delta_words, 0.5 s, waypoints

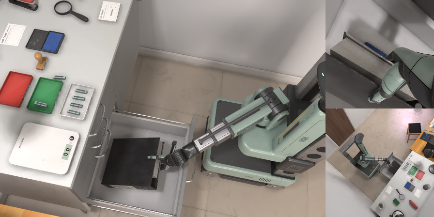R 41 1689 530, -88 44 17, 43 90 -8, 73, tips 16 4 126, 21 96 127, 4 88 126, -13 88 122. Camera 2037, 5 89 45, 100 -6 0

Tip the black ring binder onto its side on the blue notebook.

R right 14 down 27 near 2 tipleft 2 close 17t501528500i500483502m501482497r501496500
